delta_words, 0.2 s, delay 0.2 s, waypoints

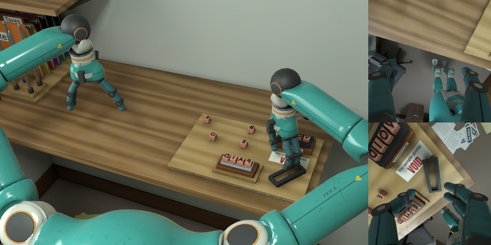R 183 894 913, 0 100 -2, 38 -2 -93, 58, tips 0 -38 145, 12 37 146, -12 37 146. L -313 760 1022, 0 100 0, 98 0 -20, 126, tips 0 75 145, 12 -74 147, -12 -74 147. Camera 1867, -6 64 77, 100 9 0

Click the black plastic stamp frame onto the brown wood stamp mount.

R right 20 down 26 near 4 ccw 7 open 1t500500500i500500500m500500500 L left 1 away 1
